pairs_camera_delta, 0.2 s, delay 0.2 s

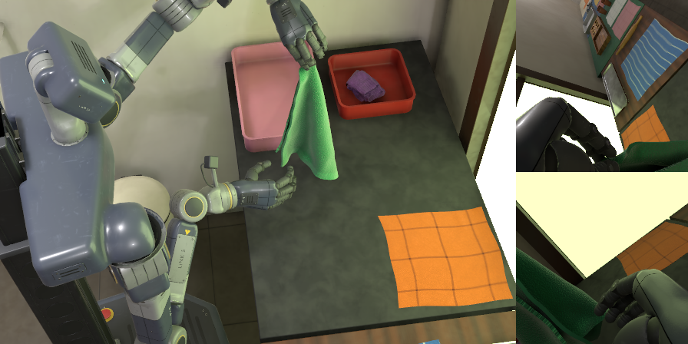R 45 -8 1621, 43 -50 75, 90 32 -30, 39, tips 15 20 124, 21 73 125, 4 74 125, -13 75 121, -28 77 109. L 101 -228 1465, 46 58 67, -17 -69 71, 0, tips 18 -38 125, 22 -54 127, 7 -50 126, -13 -47 122, -28 -49 110. Base. Camera 1429, -5 -62 -78

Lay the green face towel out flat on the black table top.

R: position x=+9 y=-22 z=+29 rotation rx=-0.5 ry=+1.5 rz=+1.8 grip=+1 thumb thumb_x=+0 thumb_y=-1 thumb_z=+0 index index_x=+0 index_y=+1 index_z=+0 middle middle_x=+0 middle_y=+0 middle_z=+0 ring ring_x=+0 ring_y=+0 ring_z=+0 little little_x=+0 little_y=+0 little_z=+0 | L: position x=+0 y=+0 z=+0 thumb thumb_x=+1 thumb_y=-35 thumb_z=-17 index index_x=-3 index_y=+23 index_z=-11 middle middle_x=-2 middle_y=+10 middle_z=-6 ring ring_x=+0 ring_y=+0 ring_z=+0 little little_x=+0 little_y=+0 little_z=+0 | base forward=+0 left=+0 turn_left=+0.0
